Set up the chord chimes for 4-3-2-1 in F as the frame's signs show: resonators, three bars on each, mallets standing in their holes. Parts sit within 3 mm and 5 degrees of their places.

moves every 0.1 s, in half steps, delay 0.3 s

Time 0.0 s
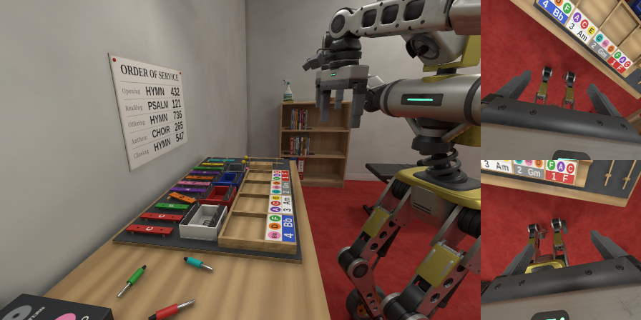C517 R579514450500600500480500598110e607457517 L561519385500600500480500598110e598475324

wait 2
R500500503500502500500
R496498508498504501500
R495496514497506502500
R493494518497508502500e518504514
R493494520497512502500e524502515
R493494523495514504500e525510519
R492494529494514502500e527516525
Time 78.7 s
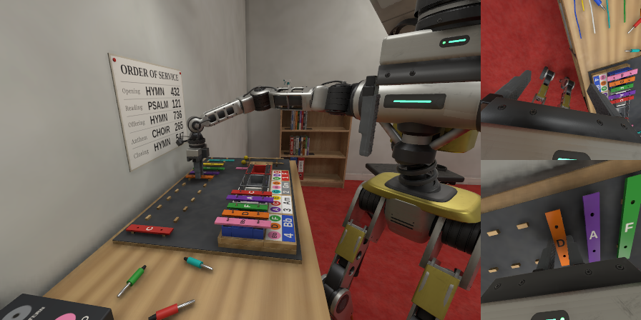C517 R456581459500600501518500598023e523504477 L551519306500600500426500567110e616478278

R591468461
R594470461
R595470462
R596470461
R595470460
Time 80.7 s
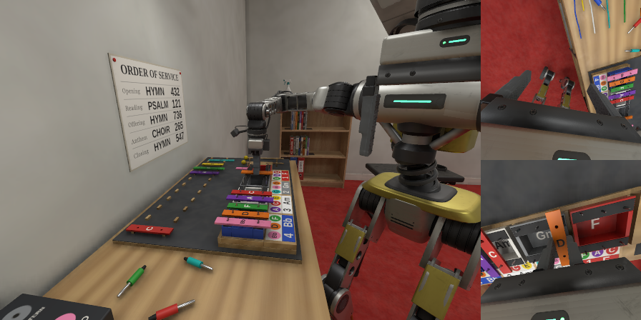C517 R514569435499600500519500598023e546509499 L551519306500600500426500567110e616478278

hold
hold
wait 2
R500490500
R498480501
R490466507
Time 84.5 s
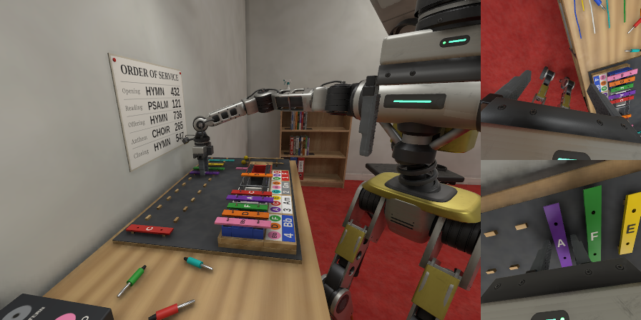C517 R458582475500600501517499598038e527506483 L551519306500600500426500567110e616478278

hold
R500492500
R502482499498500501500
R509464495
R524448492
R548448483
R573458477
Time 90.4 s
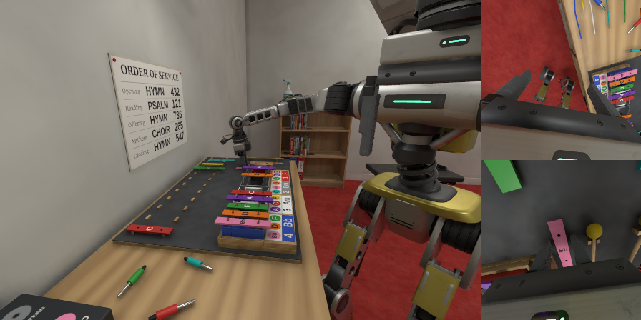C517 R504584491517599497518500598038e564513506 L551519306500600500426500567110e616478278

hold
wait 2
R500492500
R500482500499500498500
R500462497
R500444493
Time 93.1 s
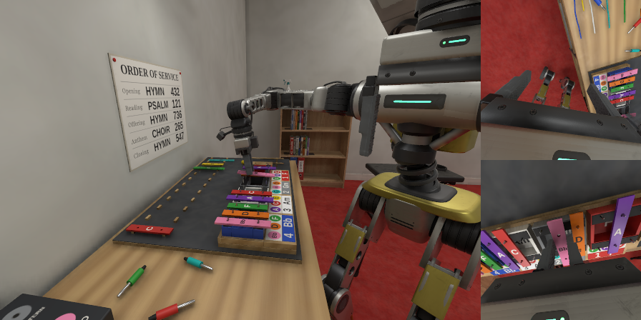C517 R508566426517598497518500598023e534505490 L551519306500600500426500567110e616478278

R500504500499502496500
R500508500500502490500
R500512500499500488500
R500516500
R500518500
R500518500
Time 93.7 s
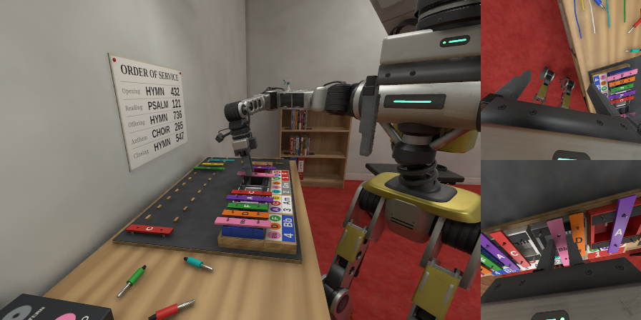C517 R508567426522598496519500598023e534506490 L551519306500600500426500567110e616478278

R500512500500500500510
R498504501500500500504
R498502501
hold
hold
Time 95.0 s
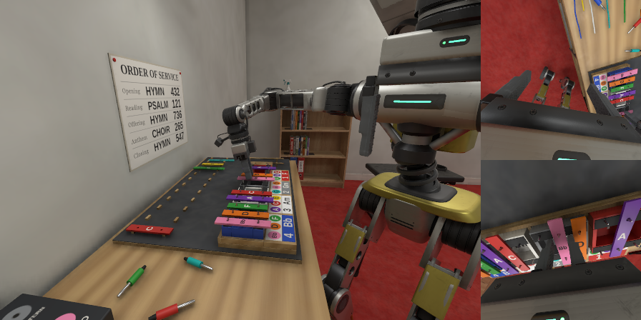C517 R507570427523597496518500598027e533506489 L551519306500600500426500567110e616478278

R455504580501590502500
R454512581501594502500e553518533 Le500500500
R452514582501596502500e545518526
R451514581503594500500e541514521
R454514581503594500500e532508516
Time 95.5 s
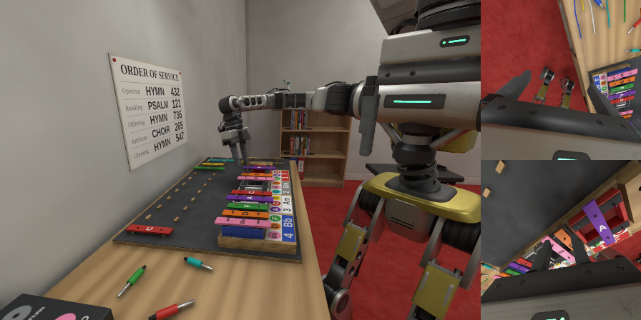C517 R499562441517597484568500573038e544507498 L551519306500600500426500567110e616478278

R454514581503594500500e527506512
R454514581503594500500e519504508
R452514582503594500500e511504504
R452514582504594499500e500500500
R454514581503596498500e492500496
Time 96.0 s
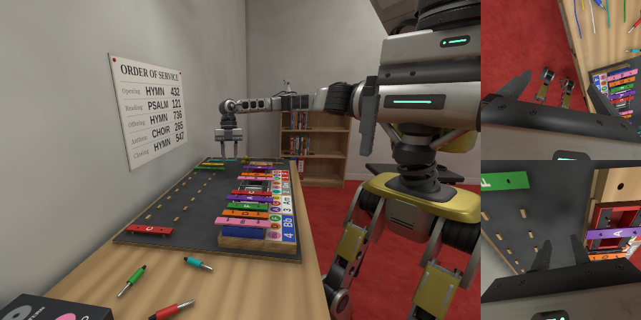C517 R487566463499598479600500491038e554510503 L551519306500600500426500567110e616478278

R453514579502596499500
R453514579503594500500
R454516578502592499500
R456516574502588499500
R465516560502570499500
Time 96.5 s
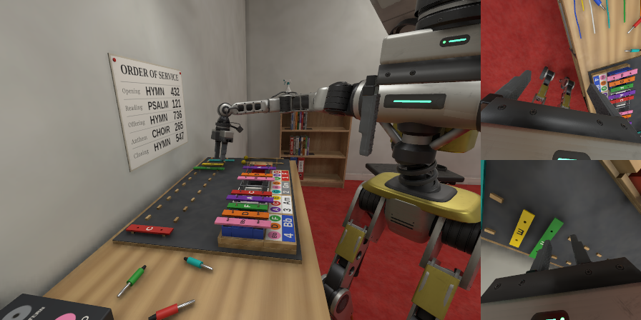C517 R475569484485598488561499421038e553510502 L551519306500600500426500567110e616478278

R476516541502548499500
R487510520500524500500
hold
R500500500
hold
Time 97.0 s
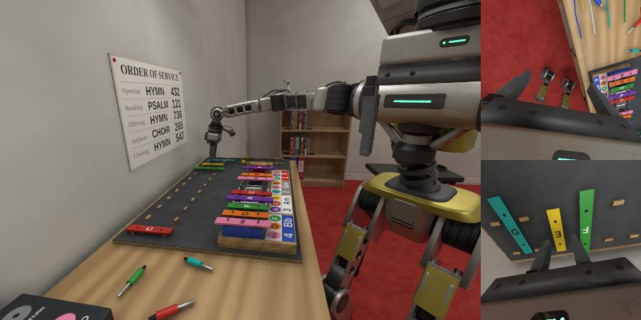C517 R464574503483599502489500401038e544508498 L551519306500600500426500567110e616478278

R500502500
R500516500
R500532500502502499500
R500534500
R499528498
R500516500
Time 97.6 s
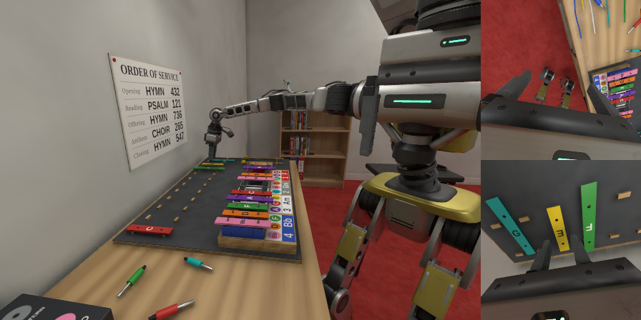C517 R463576505483598503483500402038e543508497 L551519306500600500426500567110e616478278

hold
hold
R500500500501500502462
hold
hold
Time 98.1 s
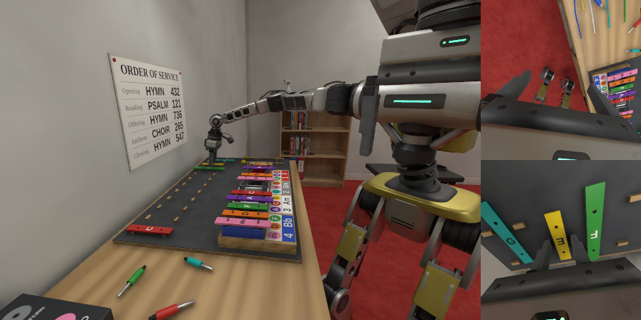C517 R463582505484599504482501402038e541508496 L551519306500600500426500567110e616478278

hold
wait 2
R500492500
R502480499
R504462489497498500500
R510450477
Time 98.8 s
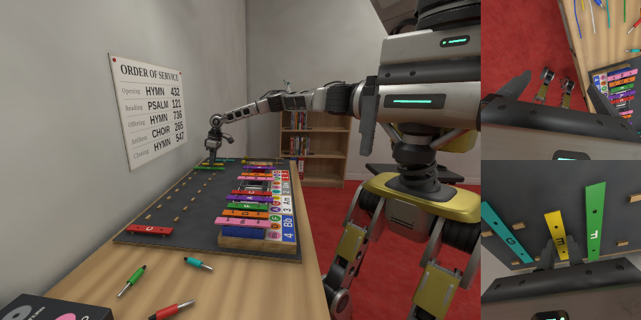C517 R463582505483598504482501402023e542508496 L551519306500600500426500567110e616478278

R522454453500500500500
R532464430e536510518
R540476414e529512515
R542486407e521508511
R545492405e512502506
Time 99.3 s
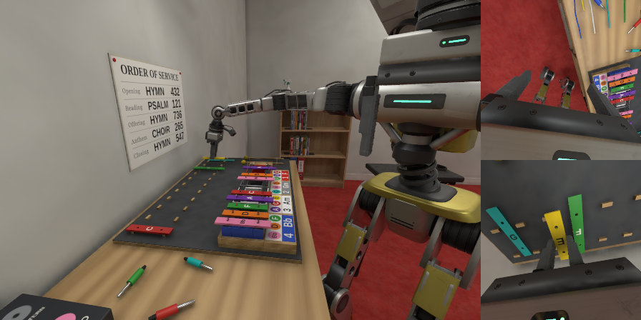C517 R467571497483598504482500402023e547508499 L551519306500600500426500567110e616478278

R545492405e504502502
R544490403
R544492403
R544492403
R544492403
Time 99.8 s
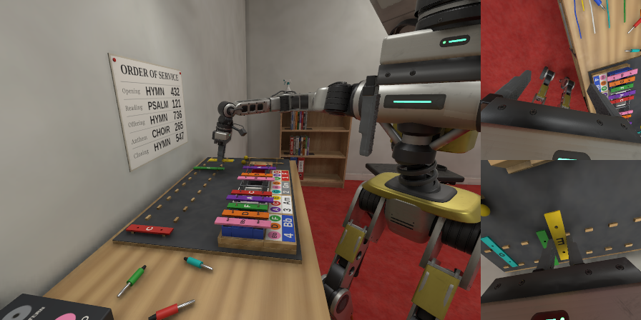C517 R478567471482598504482501402023e552510502 L551519306500600500426500567110e616478278

R544490403
R544490406499500498500
R544492406
R544492403
R544490403
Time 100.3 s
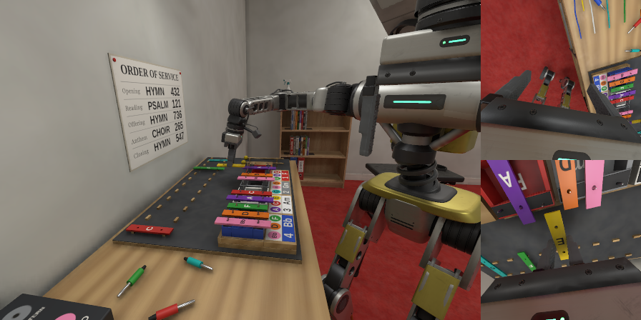C517 R490565444483598504482501402023e546508499 L551519306500600500426500567110e616478278

R544492406e440480445 Le502500499
R543496409
R538500415
R530512437
R518520458
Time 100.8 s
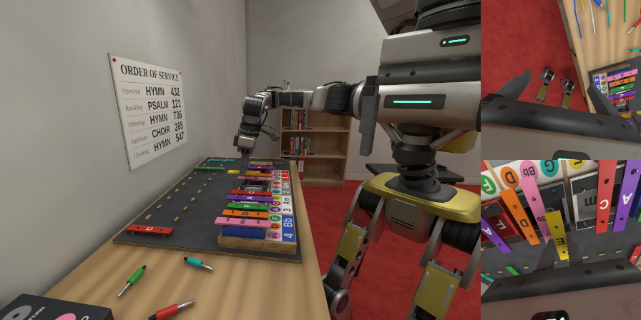C517 R502563418483598504482500402023e531504488 L551519306500600500426500567110e616478278

R508516481
hold
R500500500
R500500500
R500502500
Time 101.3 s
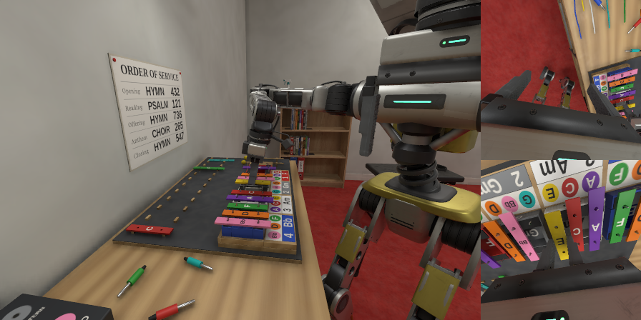C517 R508566405483598504482500402023e521502475 L551519306500600500426500567110e616478278

R501508502
R501516502
R501518502
R500516500
R500514500
R500512500501500502510
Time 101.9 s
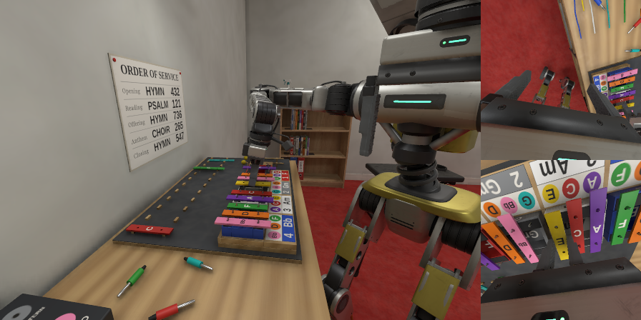C517 R508568406483599503482500402023e521503475 L551519306500600500426500567110e616478278

R500508500501500502504
hold
hold
hold
hold
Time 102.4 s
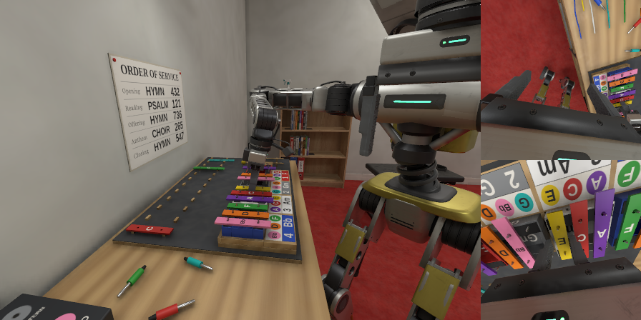C517 R508571406482598504482501402027e521504475 L551519306500600500426500567110e616478278

hold
R498490501
R498480504
R492472516
R480468533499500498511
R467478556
R457494576500500497500
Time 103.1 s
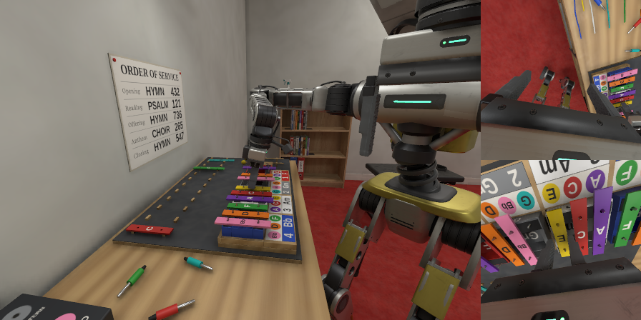C517 R508568406482598504482501402027e521504475 L551519306500600500426500567110e616478278

R452504585500500497500
R450508586500500497500
R450510586499500498500
R450512586499500498500
R450512586500500497500
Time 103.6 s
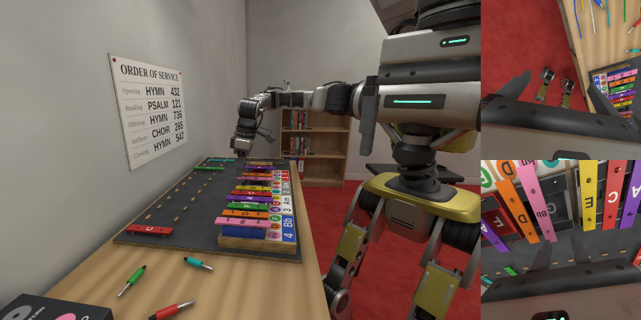C517 R497565425485599503482500402038e532505488 L551519306500600500426500567110e616478278

R450510586
R452510585500500497500
R452510585
R450510586
R450510586499500498500
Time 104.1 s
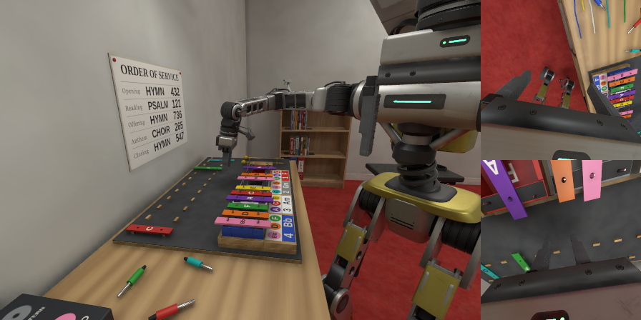C517 R484568449487599502482500402038e542507497 L551519306500600500426500567110e616478278

R450510586500500497500
R451510583500500497500
R452512582
R456514577502500499500
R466514561
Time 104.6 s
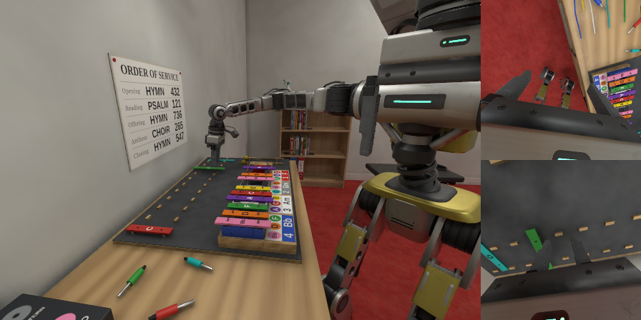C517 R470571473490599502482500402038e543507497 L551519306500600500426500567110e616478278

R476514541500500500500
R487508523
hold
hold
hold
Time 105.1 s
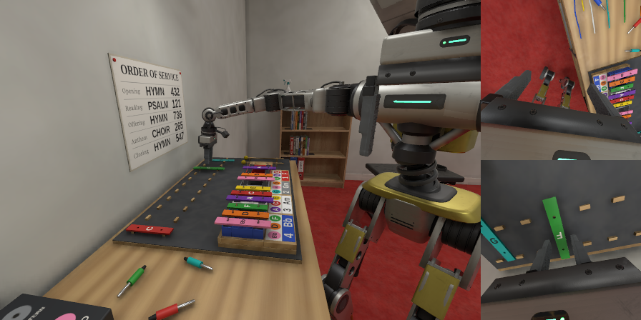C517 R461574489492600501482500402038e537507493 L551519306500600500426500567110e616478278

R500516500
R502534499
R500536497502500499500
R500528500
R500516500
hold
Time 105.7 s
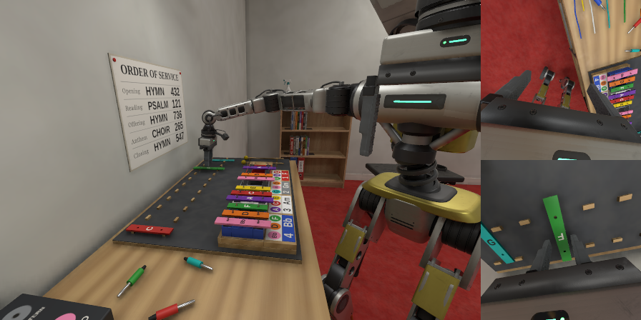C517 R461578490491600502482500402038e536508492 L551519306500600500426500567110e616478278

hold
R500498500500500500462
hold
hold
hold
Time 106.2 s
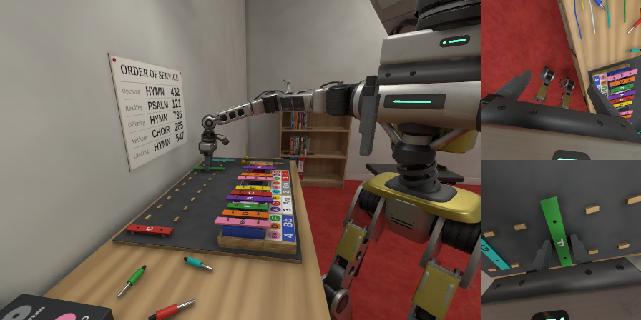C517 R461582489492600502482501402038e535508491 L551519306500600500426500567110e616478278

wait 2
R500492500
R502482499
R513468490
R526456478
R546456465
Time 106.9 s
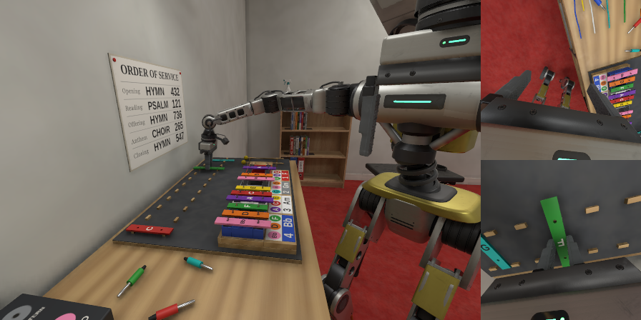C517 R461582490492600502482501402023e535508491 L551519306500600500426500567110e616478278

R563466451
R572472442
R576476439497500500500
R581478438
R581478438e539502521
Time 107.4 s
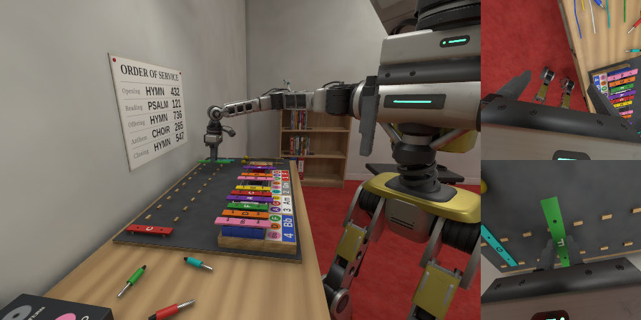C517 R470572482491600503482501402023e544507498 L551519306500600500426500567110e616478278

R578478437e534506514
R578478437e526504510
R580478436e523500507
R580480436e515502503
R575492440e508502504
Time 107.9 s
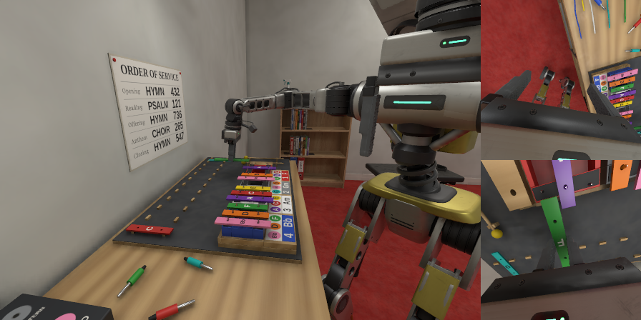C517 R490566467491600502482500402023e557506504 L552519306500600500426500567110e616478278

R569504445e501498502
R549520462e499498498
R527530479e494498499
R511524491e496498501
Re500500500
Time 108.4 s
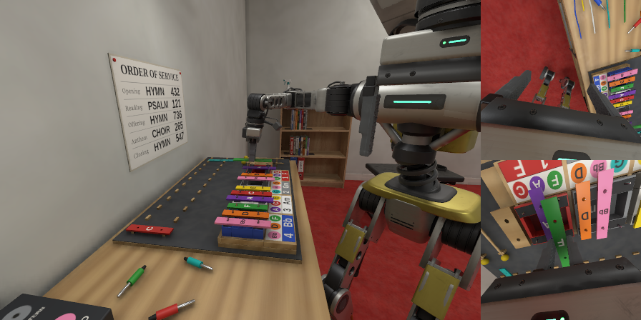C517 R512561448491600502482500402023e560507505 L551519306500600500426500567110e616478278

hold
hold
R500508500
R500516500502500499500
R500518500
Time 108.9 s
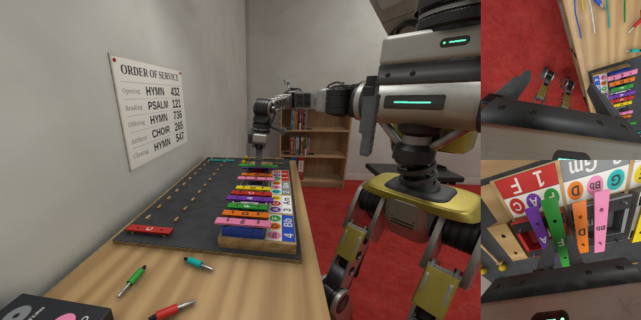C517 R516566446491600501482500402023e560506505 L551519306500600500426500567110e616478278

R500516500
R500514500
R500514500500500500510
R500508500500500500504
hold
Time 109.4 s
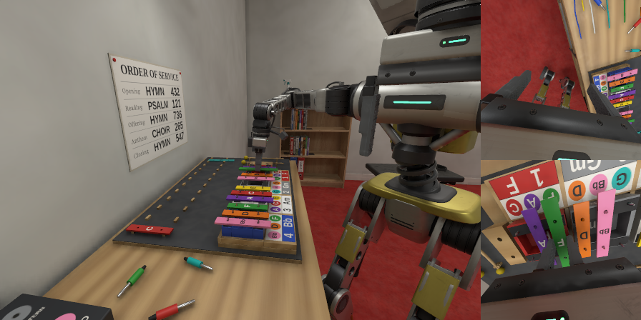C517 R516569446492600502482501402023e559506505 L551519306500600500426500567110e616478278

hold
R500500500
hold
hold
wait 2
R500492500
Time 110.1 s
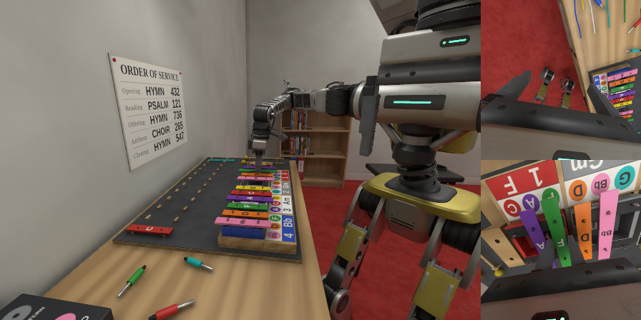C517 R516571446492600502482501402027e559506505 L551519306500600500426500567110e616478278

R498480504
R489470519500500503500
R478466540500498503511
R464478565500498503500e540506512
R453494584501500504500e540506512
R449506592502500506500e533502510
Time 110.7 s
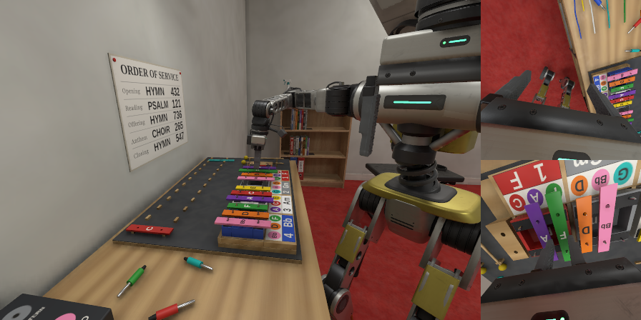C517 R514566449491600502482500402027e561506505 L551519306500600500426500567110e616478278

R448510596502498506500e525498506
R448510596500498507500e516500505
R448510596500498507500e510502503
R446510594502498506500e500506497
R446510594503498508500e493506498
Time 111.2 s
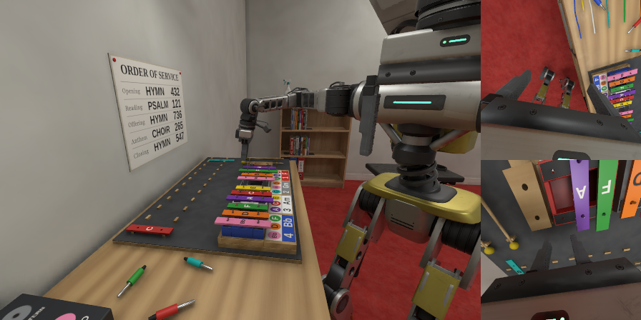C517 R501566472487599502483500401038e570506508 L551519306500600500426500567110e616478278

R446510594502498509500e485506497
R446510594500498507500
R446510594502498506500
R446512594502498506500
R448514590502500506500
